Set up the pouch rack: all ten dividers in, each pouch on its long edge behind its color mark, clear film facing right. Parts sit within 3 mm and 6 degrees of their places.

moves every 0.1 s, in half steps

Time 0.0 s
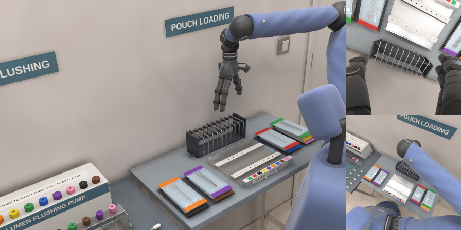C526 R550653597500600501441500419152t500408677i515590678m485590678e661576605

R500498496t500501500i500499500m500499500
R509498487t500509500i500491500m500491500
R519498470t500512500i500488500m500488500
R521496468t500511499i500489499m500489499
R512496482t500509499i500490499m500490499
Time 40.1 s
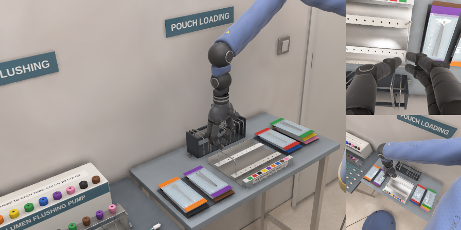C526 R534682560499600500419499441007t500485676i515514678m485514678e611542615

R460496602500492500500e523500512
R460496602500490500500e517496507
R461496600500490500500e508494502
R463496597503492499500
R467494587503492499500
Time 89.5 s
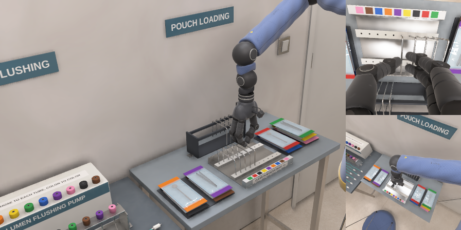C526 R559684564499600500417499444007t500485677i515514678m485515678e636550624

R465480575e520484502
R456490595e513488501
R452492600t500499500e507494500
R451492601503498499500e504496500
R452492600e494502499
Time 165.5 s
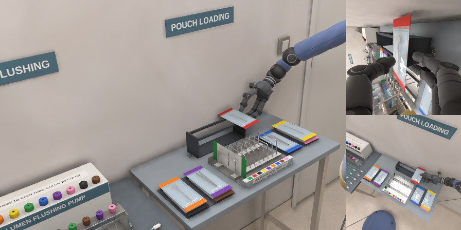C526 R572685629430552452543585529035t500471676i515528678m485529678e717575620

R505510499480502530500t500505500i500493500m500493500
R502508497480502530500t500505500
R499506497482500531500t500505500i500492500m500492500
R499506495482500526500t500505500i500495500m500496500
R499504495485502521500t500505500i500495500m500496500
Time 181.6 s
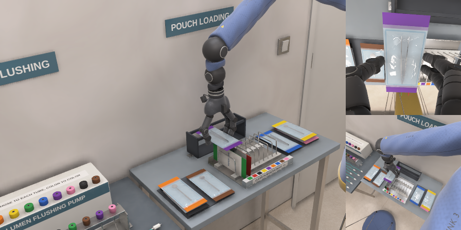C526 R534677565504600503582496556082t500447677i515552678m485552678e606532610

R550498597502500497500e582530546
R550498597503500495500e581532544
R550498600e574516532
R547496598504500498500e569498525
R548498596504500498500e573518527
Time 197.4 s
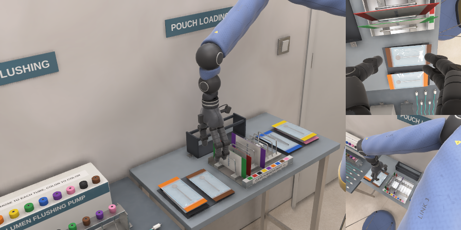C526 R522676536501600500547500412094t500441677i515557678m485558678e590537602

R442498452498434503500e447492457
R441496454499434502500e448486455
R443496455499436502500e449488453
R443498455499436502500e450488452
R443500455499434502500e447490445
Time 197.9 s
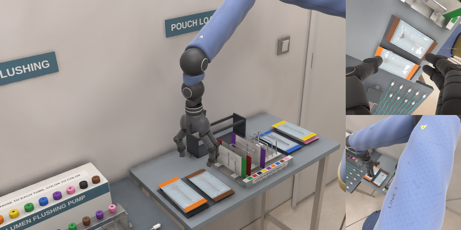C526 R507676525500600500589500453094t500441677i515557678m485558678e576533589

R441504454499434502500e446494442
R445514456501434503500
R450526459499436502500
R463540469500434500500
R474546477499436502500e463514457
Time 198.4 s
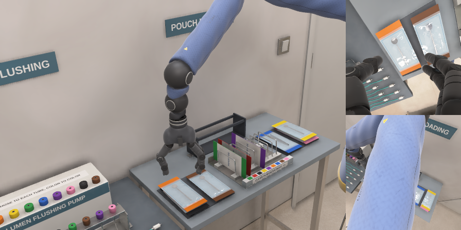C526 R494684515501600500599499512094t500441677i515557678m485558678e562534575

R487546487501440503500e473512468
R495540492501446503500e479514476
R500536496499456502500e486516485
R501528498499464502500e490512489
R501522498500474500500e496518500
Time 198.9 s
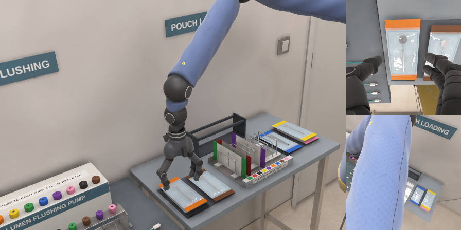C526 R493694514500600500585500552094t500441677i515557678m485558678e556536568

R501514498500484500500e499526506
R502506497500492500500e500522507
hold
hold
hold
hold
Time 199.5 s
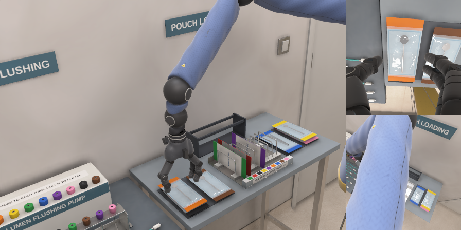C526 R493695514500600500583500556094t500441677i515557678m485558678e556539569

hold
R500498500
R500500500
hold
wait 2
R500514496
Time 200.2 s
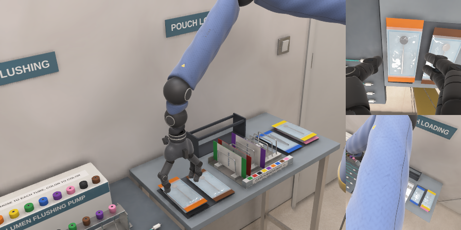C526 R493695515500600500583500556094t500441677i515557678m485558678e556539569

R499530495503500499500
R499536495e491550499
R500532496e498562511
R503530499e504550514
R501524498500500500500e497532501
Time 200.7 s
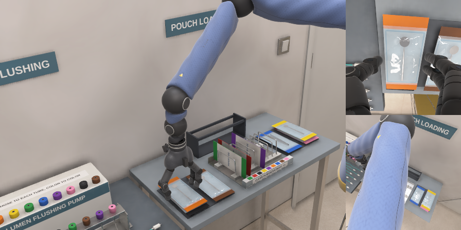C526 R492704514501600501583499556094t500441677i515557678m485558678e555549570

R500512496e497520498
hold
R502500497
Rt500505500i500496500m500496500
R501498498t500506500i500495500m500495500
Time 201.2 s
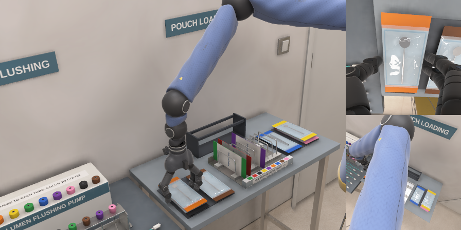C526 R493706514501600501583499556093t500442677i515557678m485557678e555551570

Rt500505500m500495500
Rt500499500i500500499m500495500
Rt500502500i500498500m500498500
Rt500504500
Rt500505500i500497500m500499500
Rm500498500
Ri500497500m500497500
Rt500504500
Ri500497500
R499496497
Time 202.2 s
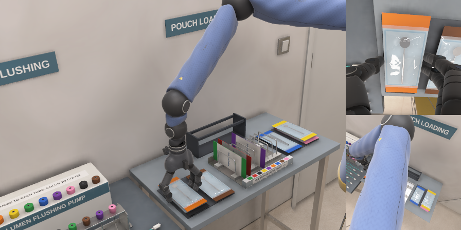C526 R492706514501600501583499556085t500446677i515553678m485553678e555551570

R499486497
R499472497
R502452497
R502434497
R501410498
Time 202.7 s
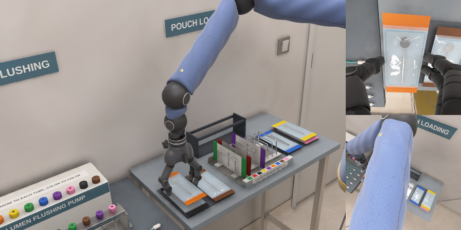C526 R492697514500600501583499556084t500447677i515553678m485553678e557545571

R503398502t500503500i500496500m500496500
R516406524e532430521
R533428550501500498500
R550460576502500497500
R558486590
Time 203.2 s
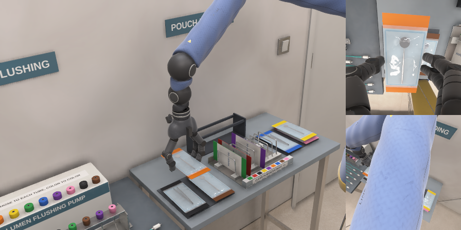C526 R499677524501600502583498556083t500447677i515552678m485552678e567528580

R561498594500500496500
R561498594t500504500e561488555
R560498591502500497500e562492553
R562496592504500498500e576520571
R563498593502500497500e579526570
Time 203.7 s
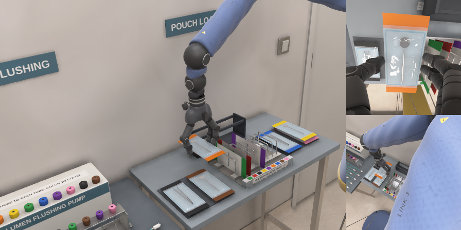C526 R515677549503600503582496556082t500447677i515552678m485552678e586527596

R562498595502500497500e583530568
R560498594e585534564
R560498594504500498500
R561498594504500498500e583522549
R560496591502500497500e587532549
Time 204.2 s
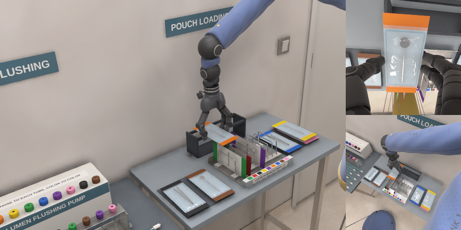C526 R532677575505600504582494556082t500447677i515552678m485552678e609532612

R562498592502500497500e584526543
R561496594504500498500
R562498592504500498500e577522532
R559496593502500497500e583532533
R561498594502500497500
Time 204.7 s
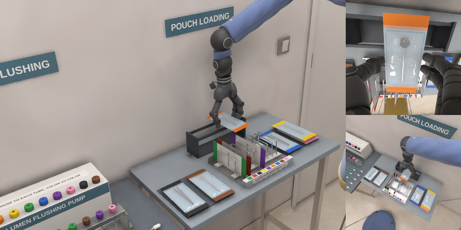C526 R548677600507600505582491556081t500448677i515551678m485552678e633538622

R562500592
R558500586504500498500
R551506575
R530516548
R515526523
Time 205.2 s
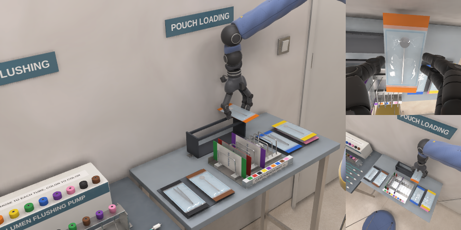C526 R562679621509599506582489556081t500448677i515551678m485552678e648540626

R504518505
hold
R500496496
hold
hold
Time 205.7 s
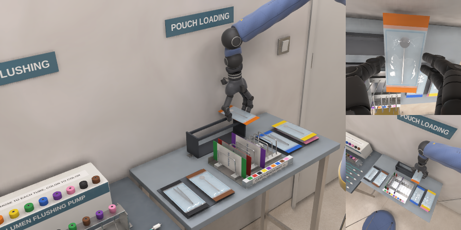C526 R563682622509599507582489556081t500448677i515551678m485552678e648542626

R499496497501500498500
R499502497
R499512497
R499520497e498530503
R498518499e506538506
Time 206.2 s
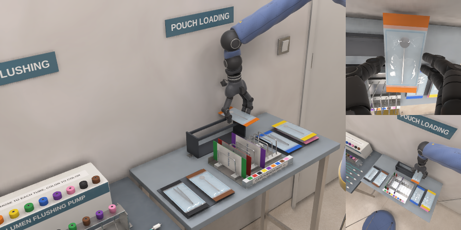C526 R562685622510599507582488556081t500448677i515551678m485551678e647544626

R501514498t500502500i500498500m500499500e502530504
Rt500499500i500501500m500501500e499518502
Rt500498500i500502500m500502500
Rt500497500i500503500m500503500
Rt500496500i500504500m500504500
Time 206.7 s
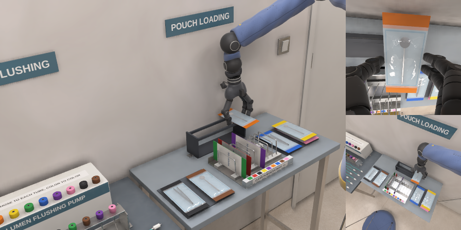C526 R562687622510599507582488556085t500446677i515553678m485553678e648548626

Rt500494500i500506500m500506500
hold
Rt500496500
hold
hold
R502496497498500503500t500500499
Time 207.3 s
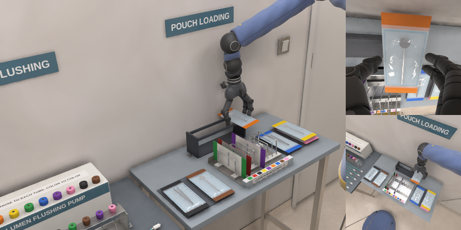C526 R562687623510599507582488556097t500439677i515559678m485559678e648548626

R501496498495500509500t500501500
R504492500489502514500t500503500i500499500m500499500
R509488501485502521500t500504500i500497500m500497500
R514486504482500527500t500504500i500495500m500495500
R513484505481500528500i500495500m500495500
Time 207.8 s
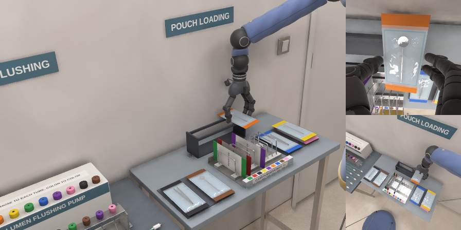C526 R563685623495600497583505556091t500443677i515556678m485556678e665550628

R512486507480500530500t500502500i500495500m500495500
R513488505480500530500t500502500i500495500m500495500
R513490505481500528500t500504500i500495500m500495500
R514492504481500528500t500504500i500495500m500495500
R515494506481500528500t500505500i500495500m500495500
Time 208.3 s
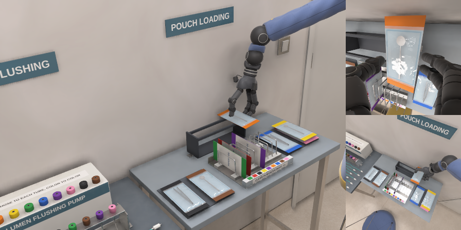C526 R566683625471594481577535553080t500447677i515549678m485549678e690557627

R517496507481500528500t500505500i500495500m500495500
R515498506479500527500t500505500i500495500m500495500
R515498506478500529500t500505500i500495500m500495500
R515498506481500528500t500505500i500495500m500495500
R518500506482502527500t500505500i500495500m500495500
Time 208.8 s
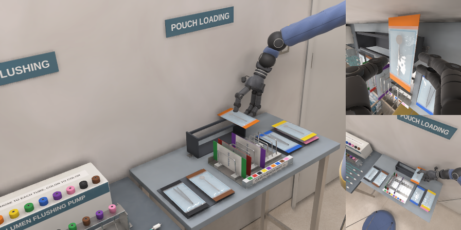C526 R569683627450579465565561545065t500454677i515542678m485542678e707564623

R513500505487502522500t500505500i500495500m500495500
R510502503491500515500t500505500i500495500m500495500
R506500501495500509500t500505500i500495500m500495500
R503500499497500505500t500505500
Rm500497499
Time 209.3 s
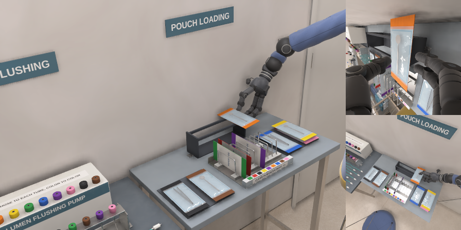C526 R571683628441570460557572540051t500462677i515536678m485536678e713567621

Rm500499500
hold
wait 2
R500496496
Re491492504
hold
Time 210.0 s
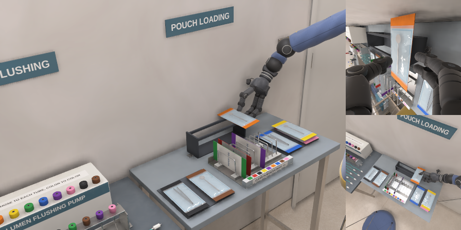C526 R571683628440569459557572539049t500463677i515535678m485535678e713567622

hold
hold
R505500503492500509500t500504500i500496500m500495500
R509504508485500521500t500505500i500495500
R512510507481500528500t500505500i500495500m500495500
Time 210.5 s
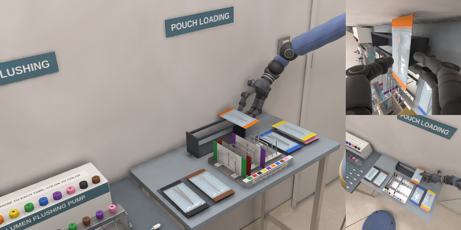C526 R572684629434561455550579534041t500467677i515531678m485531678e714568621

R511510504480502530500t500508500i500492500m500495500
R506512501479502532500t500505500i500495500m500495500
R504510500479500532500t500508500i500492500m500491500
R502510497480500530500m500495500
R500506496481502528500t500505500i500495500m500495500
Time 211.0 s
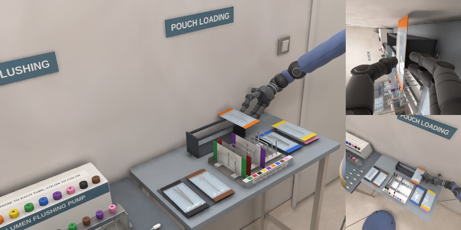C526 R573687630422533446527595519023t500477677i515522678m485522678e715580620

R499504495482502526500t500505500i500495500m500495500
R499504495484500523500t500505500i500495500m500495500
R499502495488500516500t500505500i500495500m500494500
R500500496493502512500t500503499i500498499m500498499
Rt500505498i500495498m500495498
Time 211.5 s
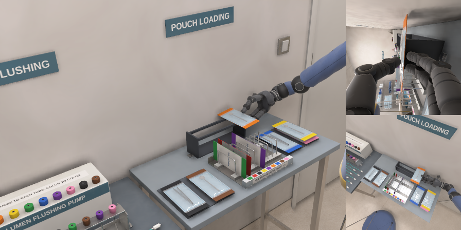C526 R573688629418515444512599509011t500483676i515516678m485516678e713592618

Rt500505500i500495500m500495500
Rt500503501i500497501m500497501
Rt500502501i500497501m500497501
Rt500504500i500495500m500495500
Rt500502500i500495500m500495500
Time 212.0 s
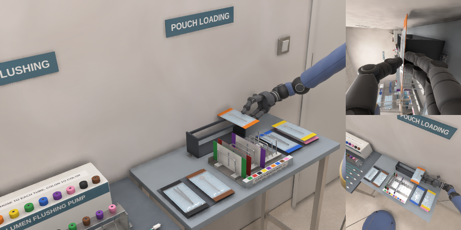C526 R573688629418514444511599508001t500488677i515511678m485511678e713593618

Ri500499500m500499500
R499494497t500504498i500498498m500498498e491500504
R500478496503500495500t500506497i500497498m500496498
R500460493506500490500i500496498m500496498
R503448488504500481500t500506498i500495498m500495498
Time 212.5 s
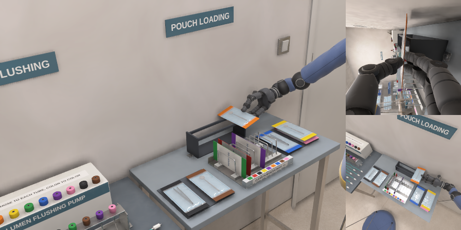C526 R573683629419519445516598510000t500489676i515510678m485510678e714587619

R503444483499502474500t500505498
R502442478492508467500
R501442475485512459500
R501442468477516452500
R499440462474520450500
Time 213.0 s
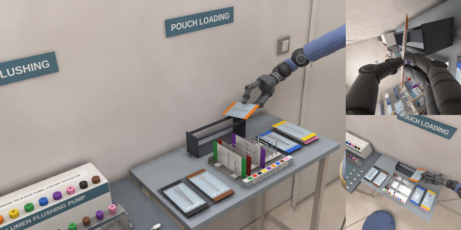C526 R573670623424540449549587494000t500489676i515510678m485510678e725573617

R496444456472524446500
R496446451471528443500
R493448445472534441500
R494452440472538441500
R492456435472542441500
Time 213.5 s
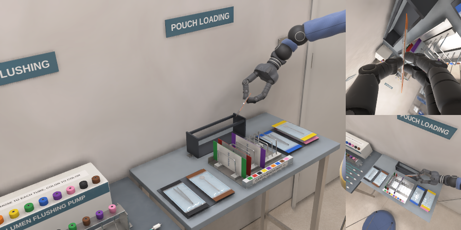C526 R572658610435563457576547454000t500489676i515510678m485510678e730566615

R491462432472548441500e476476513
R491468432474552443500
R490472434475556444500
R490480434478558447500
R489486436482558452500
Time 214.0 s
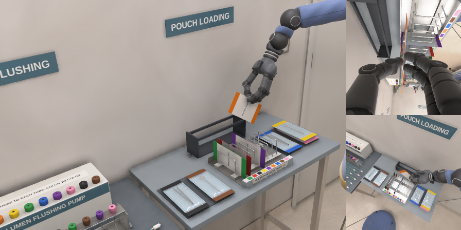C526 R570652593452582469552498415000t500489676i515510678m485510678e721561619

R490490438484560453500
R491494441487560455500e415476526
R489498444491562457500
R489502447492564458500
R492508451496566460500
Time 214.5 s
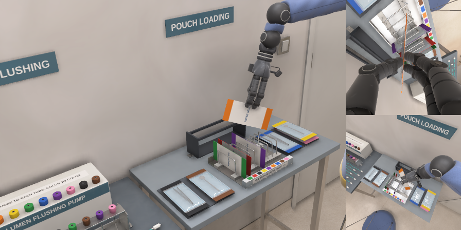C526 R568652580471594481493478403000t500489676i515510678m485510678e698556626

R493512456498568464500e394480514
R493514461501566468500
R492516467504562470500
R492516474505558473500e392464499
R493520480507554476500e399442494
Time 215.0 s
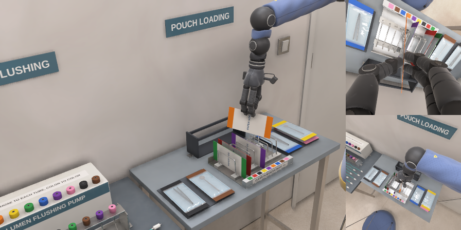C526 R567657573490599494437489423000t500489676i515510678m485510678e670550628

R496516484508550482500e414442488
R496518486509544485500e424448487
R498514492507534488500e438458487
R498504496504518493500e469476493
hold
